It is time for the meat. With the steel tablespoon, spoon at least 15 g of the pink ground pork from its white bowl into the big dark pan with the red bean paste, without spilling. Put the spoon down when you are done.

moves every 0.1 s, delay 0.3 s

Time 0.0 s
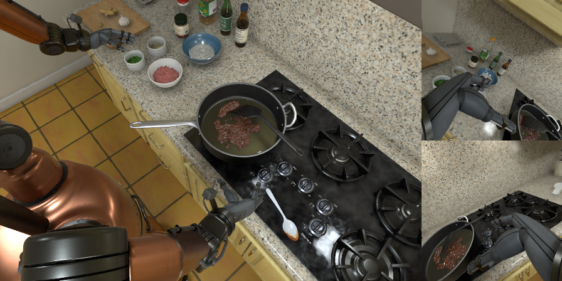C561 R518669311497547588598518494081t513490603i518589604m503590605r489590602e467577253 L431658429594529483492470405081t513510603i518411604m503411605r489410602e364578373

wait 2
Ri501500500r500491501
Rm501500500r500464495
Ri502500500m502500500r502446473
Rr502456456
Rr502480460
Rr501497478
hold
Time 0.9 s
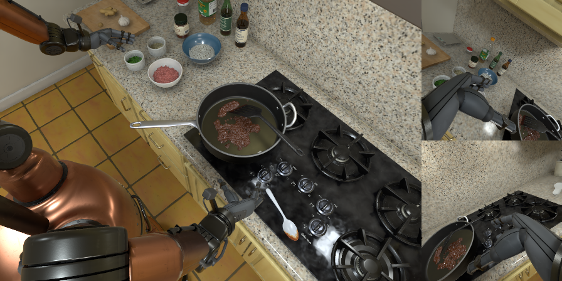C561 R518669311497547588598518494081t513490603i519589604m504590605r489554597e467577253 L431658429594529483492470405081t513510603i518411604m503411605r489410602e364578373

Rt500501500i500498501m500499500r500500497
R506501501500503501500t500504501i500497501m500498500 L499500500
R517502501500509503500t500510503i500494502m500494501r500500498 L497500501500499500500
R528504502500515506500t500504501i500496500m500495500r500499500 L494500502500498500500
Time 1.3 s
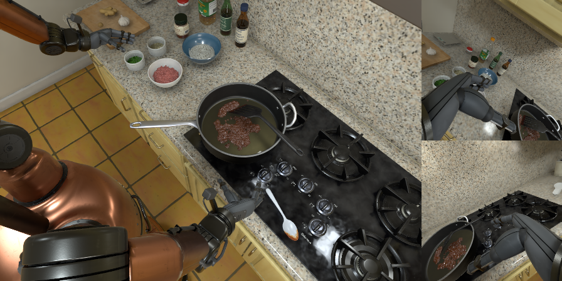C561 R518669311497547588598518494081t513489603i520589604m505590605r492534557e467577253 L431658429594529483492470405081t513510603i518411604m503411605r489410602e364578373

R535506502499519508500t500505501i500499500m500499500r500500501 L491499503500497500500
R539508501499522509500t500512501i500496501m500497500r500500499 L488499504500496500500
R539509499499524509500t500503500i500500499m500494500r500501500 L486500505500495500500
R537509497499525509500t500501499i500495499m500490500 L483500506500494500500
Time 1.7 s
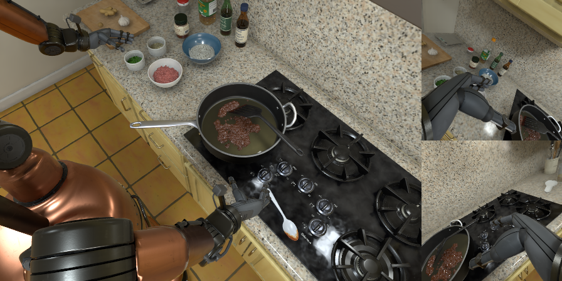C561 R525670312506547588595523481076t513496605i520584606m505585606r492534555e469577256 L429658429594529484493470405081t513510603i518411604m503411605r489410602e364578373

R534510496499526510500t500499498m500495499r500500501 L481500507500493500500
R530512496499526510500t500506499m500495500 L479500508500493500500
R527513495499525509500t500505500i501495499m500495500 L477500508500492500500
R523513495499525509500t500505500i500492499m500495500 L476499508500491500500
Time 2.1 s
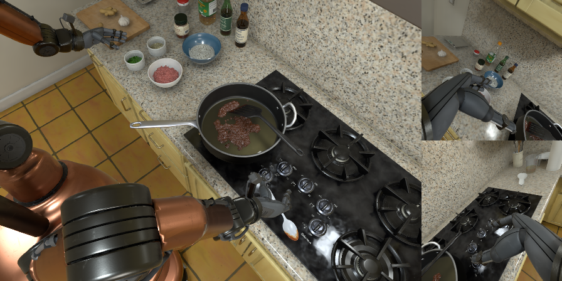C561 R543674311529550582579535450065t513502605i519579607m505579606r492534555e473580266 L423658432595529491501470405081t513510603i518411604m503411605r489410602e362577371

R520513494499526510500t500505500i500491499m500494500 L476499509500491500500
R516512495499526510500i500496500m500495500 L475500509500491500500
R513510498499526509500t500506500i500495500m500494500e477549587 L474500510500491500500
R511510500499525508500i500495500m500495500e481560574 L474500510500491500500
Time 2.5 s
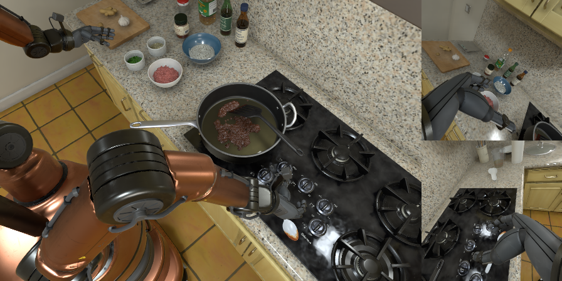C561 R556680309550557566548545425053t513506605i520571606m505573605r492534556e474584286 L414658436596529503512470405081t513510603i518411604m503411605r489410602e359577369

R508511499499525509500t500505500i500495500m500495500 L475500509500491500500
R504512500500525510500t500504500i500495500m500495500 L477499507500492500500
R500513501499526510500t500504500i500495500m500495500 L477499507500492500500
R498513505499526510500t500504500i500496500m500495500 L477499508500492500500
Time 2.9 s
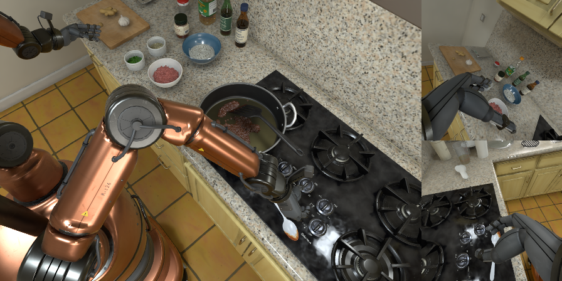C561 R562685307562565544510549413041t513512604i520564605m505566605r492534556e466603320 L402658441594529516525470408081t513510603i518411604m503411605r489410602e357576368

R496512508499525510500t500504500m500496500 L479500508500492500500
R494511510499525510500t500504500m500497500 L481500507500493500500
R492510513500525510500t500504499i500498499m500498499 L483499506500494500500
R491509516500524509500t500510498i500494499m500495498r500500498 L486499505500495500500
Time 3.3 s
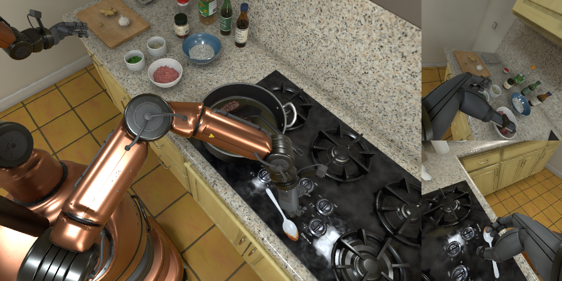C561 R563691308563575519469547417030t513517604i520558605m505560605r492534556e467624330 L392658445591529528537470412081t513510603i518411604m503411605r489410602e356576367

R491507517500523509500t500499500i500501500m501500500r500500499 L488500504500496500500
R492505516500519508500t500504500i500499500m500498500 L491500503500497500500
R494503514500514506500t500497501i500503501m500502501r500500501 L495500501500498500500
R496502509500509504500 L497500500
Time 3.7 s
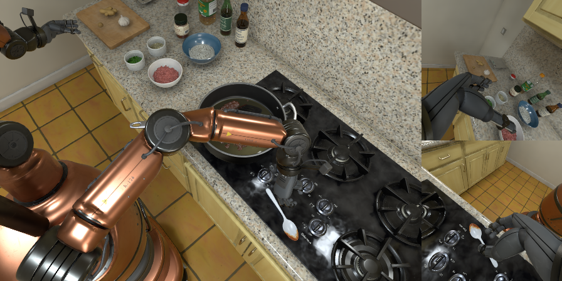C561 R560696313555584496435539435021t513522604i520555605m505556604r492534555e476634327 L384658448588529537545470416081t513510603i518411604m503411605r489410602e355576367

L498500500500499500500
hold
hold
hold
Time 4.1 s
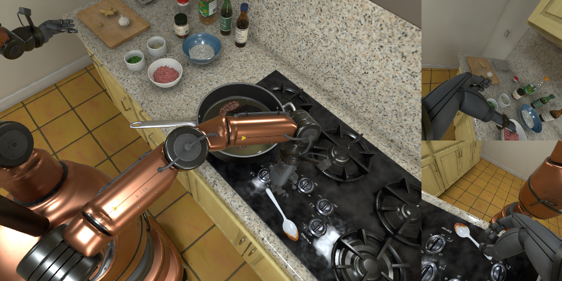C561 R556698319544588484419532452021t513523604i520557605m505556605r492534555e485639320 L381658449587529539547470417081t513510603i518411604m503411605r489410602e355576367

R500501500 L500501500
R500507500e499509501 L500507500e500507500
R500515500e500517501 L500514500e500515499
R500521500e500521500 L500521500e501520500
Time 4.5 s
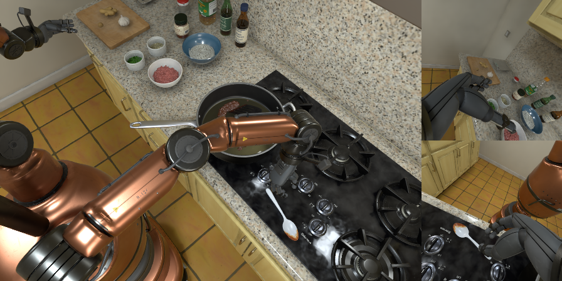C561 R556698319544588484418532452023t513522604i520557606m505557605r492534555e485640320 L381658449587529540548470418081t513510603i518411604m503411605r489410602e355576367

R500525500e500523500 L500525499e501523504
R500524499e500523500 L500525499e501522504
R500520499e500520500 L500521500e500520501
R500519500e500519500 L500518500e500519499
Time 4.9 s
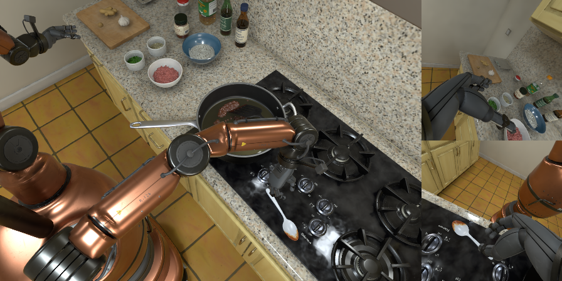C561 R556705319544588484418532452023t513522604i520557606m505557605r492534555e485646320 L381666449587529540548470418081t513510603i518411604m503411605r489410602e355582367

R500519500e500519500 L499518500e500519499
R500519500e500520500 L500519500e500520500
R500519500e500520500 L500519500e500520500
R500520500e500520500 L500519500e500520500
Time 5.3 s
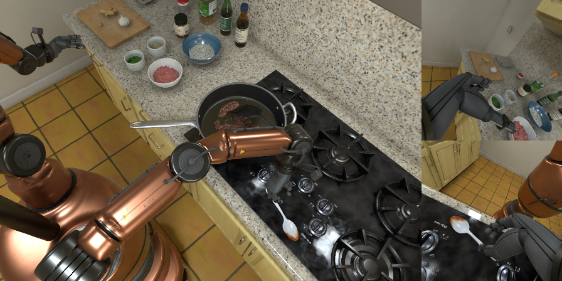C561 R556715319544588484418532452023t513522604i520557606m505557605r492534555e485655320 L381675449587529540548470418081t513510603i518411604m503411605r489410602e355592368

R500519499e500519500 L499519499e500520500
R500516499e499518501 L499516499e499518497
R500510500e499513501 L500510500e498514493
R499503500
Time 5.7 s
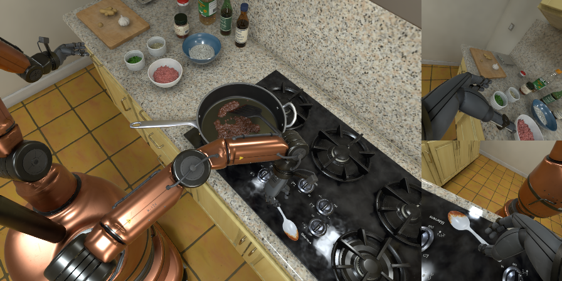C561 R557724319544588484418532452023t513522604i520557606m505557605r492534555e485664320 L381684449587529540548470418081t513510603i518411604m503411605r489410602e355601368

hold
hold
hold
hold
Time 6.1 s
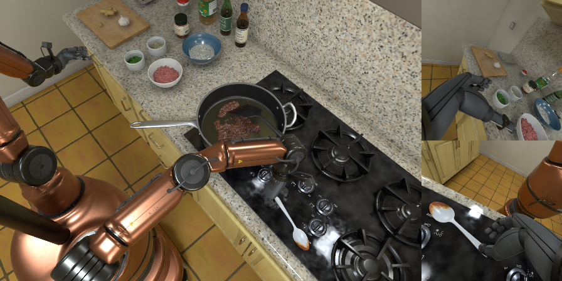C561 R556727319544588484418532452023t513522604i520557606m505557605r492534555e485670320 L381688449587529540548470418081t513510603i518411604m503411605r489410602e355607367

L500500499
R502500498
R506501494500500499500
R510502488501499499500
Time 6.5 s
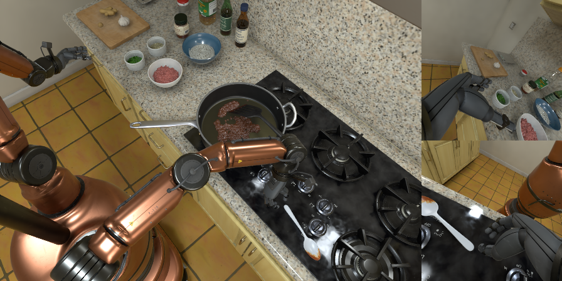C561 R556727319544588484418532452023t513522604i520557606m505557605r492534555e485670320 L381688449587529540548470418081t513510603i518411604m503411605r489410602e355606367

R515502483501499499500
R517503481501499499500
R518503480501498498500
R516503482
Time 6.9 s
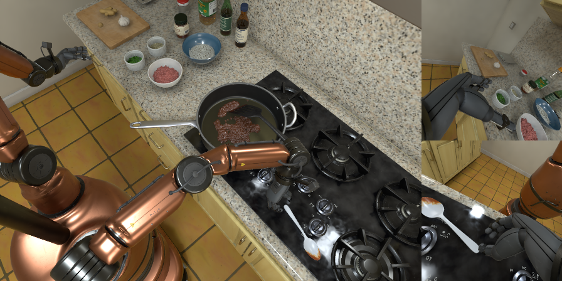C561 R560728315545588485419533452023t513522604i520557606m505557605r492534555e486670319 L381688449587529540548470418081t513510603i518411604m503411605r489410602e355606367

R512502486500499499500
R509501490
hold
R501500499
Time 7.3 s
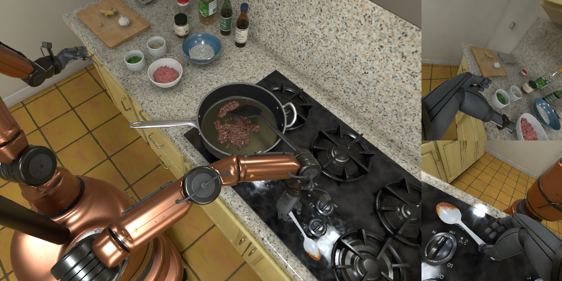C561 R567729307547587486420535450023t513522604i520557606m505557605r492534555e492672312 L381688449587529540548470418081t513510603i518411604m503411605r489410602e355606367

hold
hold
R500501499
R501502498
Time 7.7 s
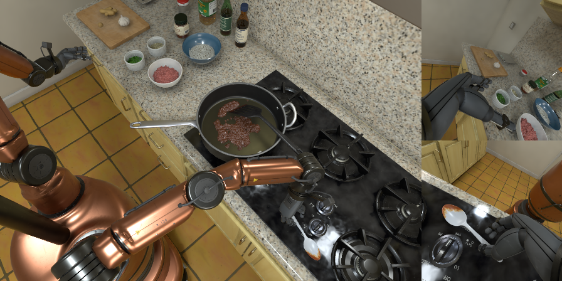C561 R569730305547587487421535450023t513522604i520557606m505557605r492534555e494672310 L381688449587529540548470418081t513510603i518411604m503411605r489410602e355606367

R502503497500500499500
R503503497
R502503497501499499500
R502504496
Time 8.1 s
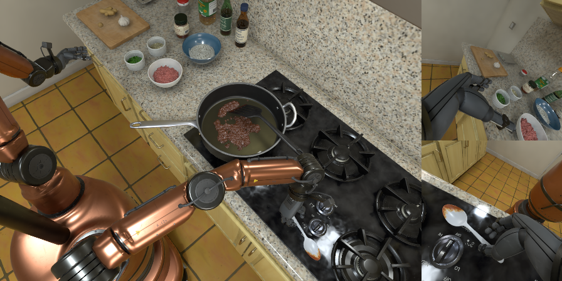C561 R569730305547587487421535450023t513522604i520557606m505557605r492534555e494673309 L381688449587529540548470418081t513510603i518411604m503411605r489410602e355606367

R502503497
R501505498
R500505499
R500505500
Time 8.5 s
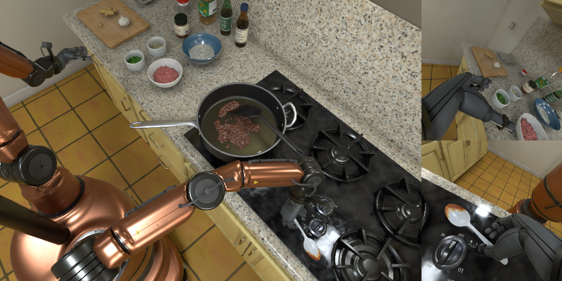C561 R570732303549587488422537450023t513522604i520557606m505557605r492534555e494673309 L381688449587529540548470418081t513510603i518411604m503411605r489410602e355606367

R500505500
R500506499
R500506499
R500505500
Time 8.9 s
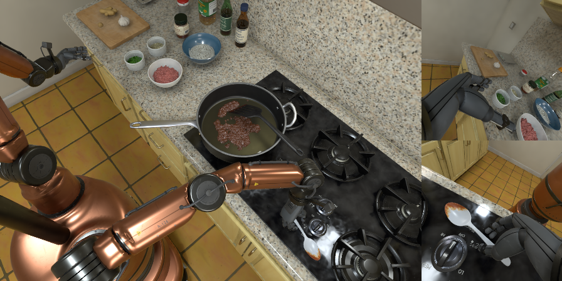C561 R571734303549587488422537449023t513522604i520557606m505557605r492534555e495674309 L381688449587529540548470418081t513510603i518411604m503411605r489410602e355606367

R500505500
R500499500
hold
Rm500502501
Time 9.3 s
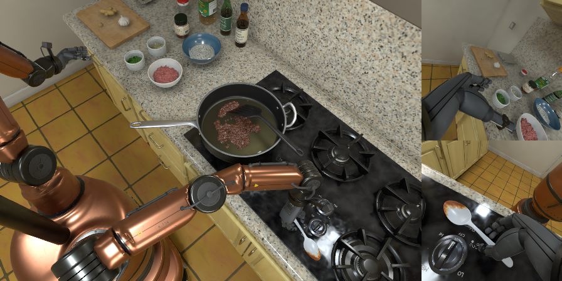C561 R571736303549587488422537450022t513522604i520557606m505556604r492534555e495676308 L381688449587529540548470418081t513510603i518411604m503411605r489410602e355606367

hold
hold
hold
R500501500t500505500i500494500m500495500
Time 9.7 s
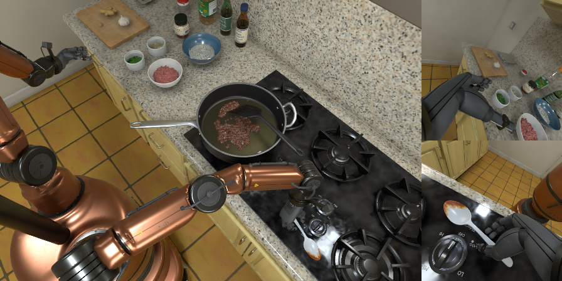C561 R571736303548587488422537450023t513522604i520557606m505557605r492534555e495676308 L381688449587529540548470418081t513510603i518411604m503411605r489410602e355606367

R500502500
R500502500i500494500m500495500
R500502500t500504500i500494499m500495500
R500502500t500504500i500494499m500496500
R500502500t500504500i500494500m500496501
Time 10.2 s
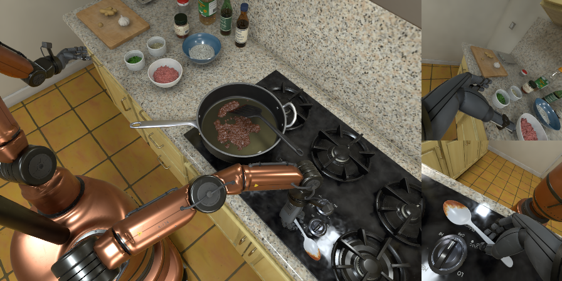C561 R571737303549587488422537450014t513525604i520552606m505552605r492534555e495676308 L381688449587529540548470418081t513510603i518411604m503411605r489410602e355606367

R500502500t500499500i500501500m500496501
Ri500501500m500498501
Rt500507498i499497499m500500499
Rt501513496i499494498m500500498r500500498
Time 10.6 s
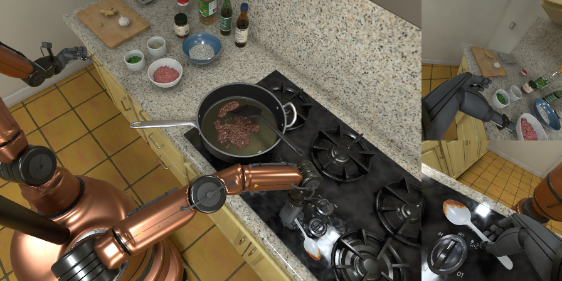C561 R570737303549587488422537450007t513527605i520547606m505547605r492534555e495676308 L381688449587529540548470418081t513510603i518411604m503411605r489410602e355606367

R500498500t501515495i499493497m500497497
R500494500t501510497r500500497
R500489500t500504499i499498499m500499500
R500486499t500501500r500500498
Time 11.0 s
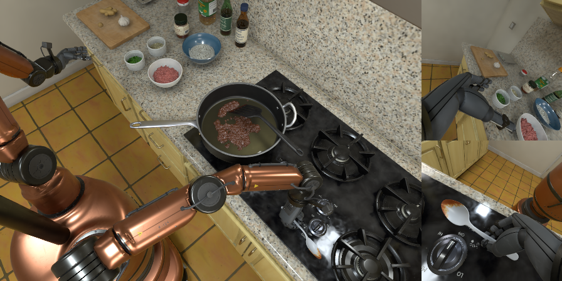C561 R571737303549587488422537450000t513533603i520545605m505545604r492534554e495676308 L381688449587529540548470418081t513510603i518411604m503411605r489410602e355606367

R500483499i499498500r500500498
R500480500r500500498
R500480500t500502499r500500498
R500482500t500503499i500497499r500500498
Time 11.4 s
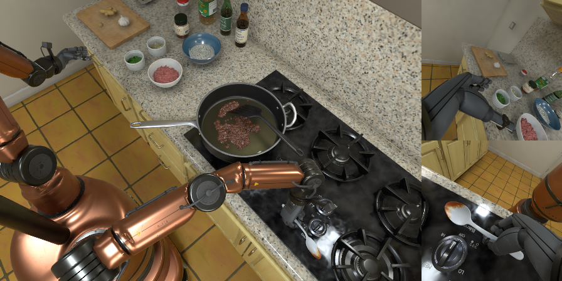C561 R571733303549587488422537450000t513536602i519544604m505544603r492534552e495674309 L381688449587529540548470418081t513510603i518411604m503411605r489410602e355606367

R499486500r500501498
R500489500r500501498
R500494500
Rr500501499
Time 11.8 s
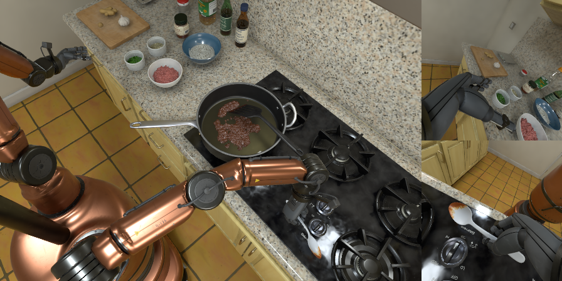C561 R571725303549587488422537450000t513536602i519544605m505544603r492534549e494669309 L381688449587529540548470418081t513510603i518411604m503411605r489410602e355606367

hold
Rr500501499
R499498500
R497489501500497500500
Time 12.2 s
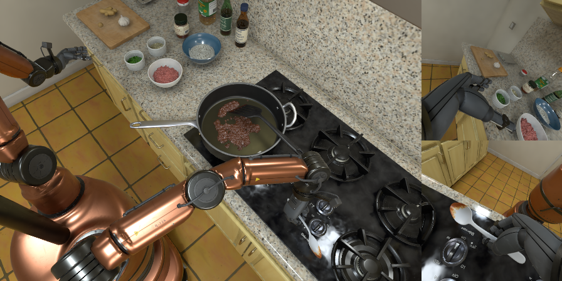C561 R571722303549587488422537450000t513536603i520544605m505544603r492535547e494668309 L381688449587529540548470418081t513510603i518411604m503411605r489410602e355606367

R493479502500494500500
R489468504500491500500
R487461504500489500500
R486456504500487500500e475469516
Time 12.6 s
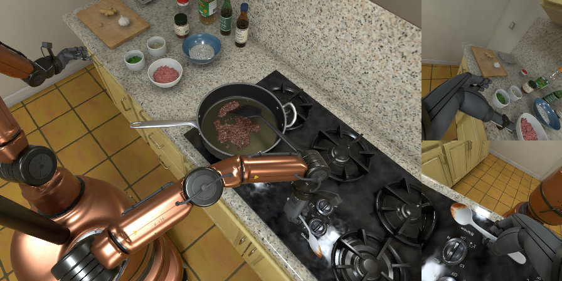C561 R570719303549587489423537447000t513536603i520544605m505544603r492536547e493666310 L381688449587529540548470418081t513510603i518411604m503411605r489410602e355606367

R485455505499486500500e473470514
R484457508499485500500e472470511
R483461510500484500500e471472509
R482470513500483500500
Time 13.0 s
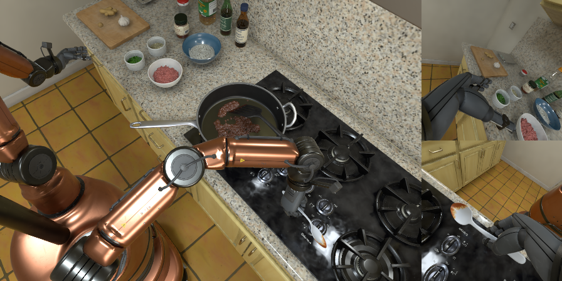C561 R564702306550587498434537434000t513536603i520544605m505544603r492536547e483653318 L381688449587529540548470418081t513510603i518411604m503411605r489410602e355606367

R482477516499482500500
R482484518499482500500
R482489519500482500500
R482493519500483500500
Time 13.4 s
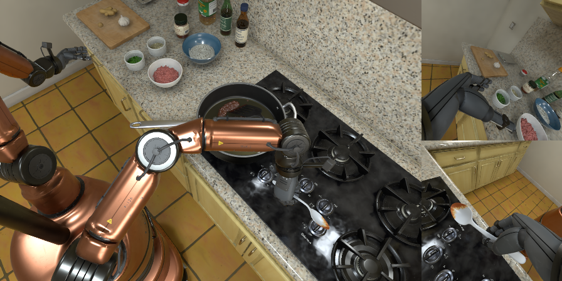C561 R556687311549586511453537420000t513536603i520544605m505544603r492536547e470641322 L381688449587529540548470418081t513510603i518411604m503411605r489410602e355606367

R482496520499483500500
R483499521499482501500
R483499521499482501500
R483499521500482500500
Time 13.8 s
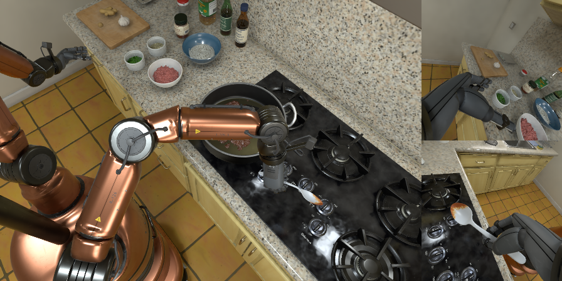C561 R548682320544587523477536410000t513536603i520544605m505544603r492536547e458633325 L381688449587529540548470418081t513510603i518411604m503411605r489410602e355606367

R482500522500482500500
R482500522500482500500
R483499522500482500500
R483499522499482500500
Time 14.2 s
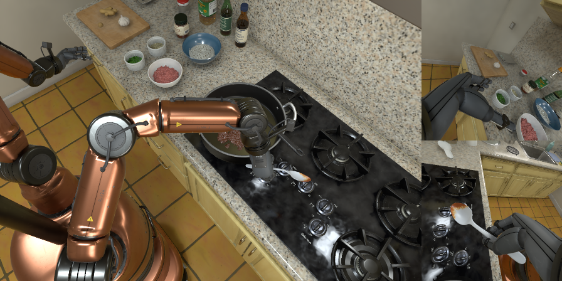C561 R541682330536587534503535406000t513536603i520544605m505544603r492536547e448628326 L381688449587529540548470418081t513510603i518411604m503411605r489410602e355606367

R483500522499482500500
R482500523500482500500
R482499523500483500500e485494497
R482499524500482499500
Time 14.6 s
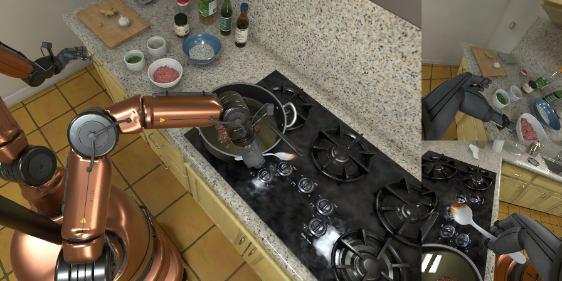C561 R533682341525587541528534410000t513536603i520544605m505544603r492536547e439624324 L381688449587529540548470418081t513510603i518411604m503411605r489410602e355606367

R482500524500482499500
R481500524499482500500
R481499524499482500500
R481499525500482499500
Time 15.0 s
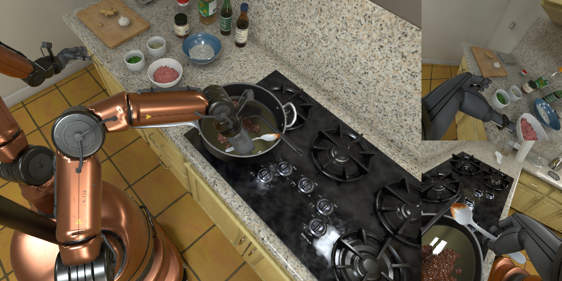C561 R524682352514587547552534422000t513536603i520544605m505544603r492536547e433621323 L381688449587529540548470418081t513510603i518411604m503411605r489410602e355606367

R481499525500482499500
R481499525499482500500
R481500525499482500500
R481500525500482499500
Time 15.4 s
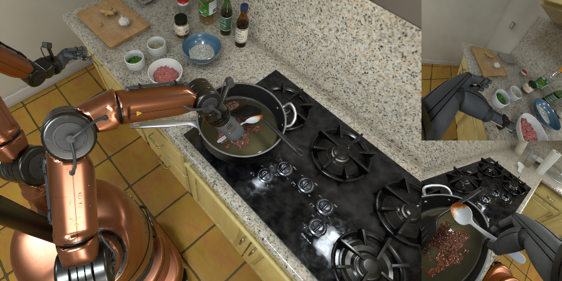C561 R516682363501588548572532439000t513536603i520544605m505544603r492536547e429619320 L381688449587529540548470418081t513510603i518411604m503411605r489410602e355606367

R481499526500482499500
R480499526500482499500
R480500527500483498500
R479499527500483498500
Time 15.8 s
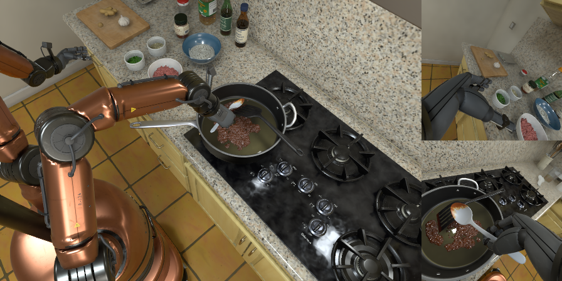C561 R507682374489589545587531460000t513536603i520544605m505544603r492536547e428617318 L381688449587529540548470418081t513510603i518411604m503411605r489410602e355606367

R479499527500482498500
R479499528500482498500
R479500528500482498500
R479500528500482498500
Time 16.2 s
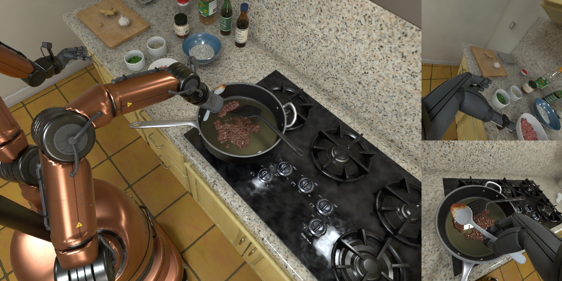C561 R497682386480589540595528485000t513536603i520544605m505544603r492536547e428616318 L381688449587529540548470418081t513510603i518411604m503411605r489410602e355606367

R478500529501482498500e502507507
R478502529501482498500
R478504530500482498500
R478507531501482498500
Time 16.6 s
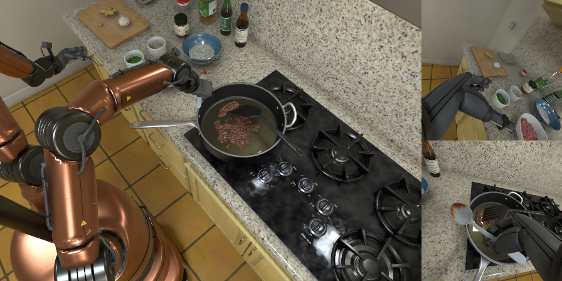C561 R488682399473590533596524512000t513536603i520544605m505544603r492536547e429618319 L381688449587529540548470418081t513510603i518411604m503411605r489410602e355606367

R478512532501483498500t501504499m500499500
R478518533501483498500
R479525533501484498500i499497499
R481529531502486498500t501506498i499496499m500498499
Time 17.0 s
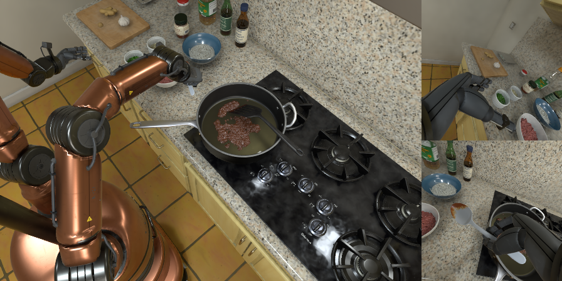C561 R478685412468591525590521538000t513536603i520544605m505544603r492536547e431623324 L381688449587529540548470418081t513510603i518411604m503411605r489410602e355606367

R483532529502487498500t501507497i499495498
R484531528502488499500
R485529526502489499500t501508497i499494498m499497499
R488523521501491499500
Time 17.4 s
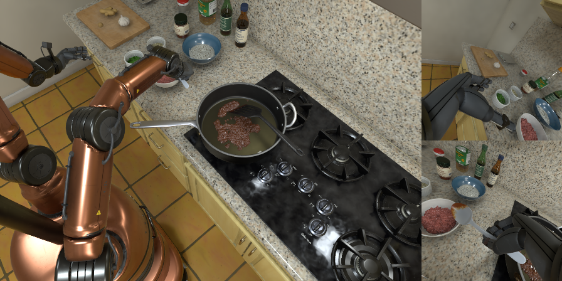C561 R469697427466592518579517558000t514536603i519544605m505543604r492536547e435633332 L381688449587529540548470418081t513510603i518411604m503411605r489410602e355606367

R491516515501493499500
R495508507t500504499i499497499m500499500
hold
R500499500
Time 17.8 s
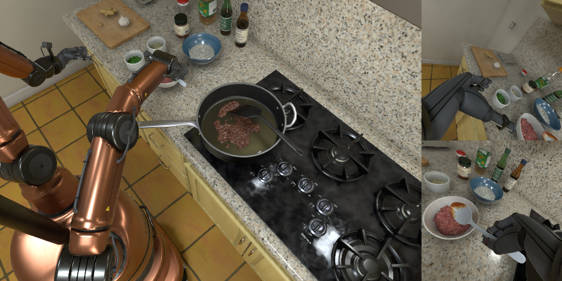C561 R463708437466593514570515570000t514536603i520544605m505542603r492536547e438649339 L381688449587529540548470418081t513510603i518411604m503411605r489410602e355606367

Rt500505498
Ri500496499
R501501500
R500505502500500499500
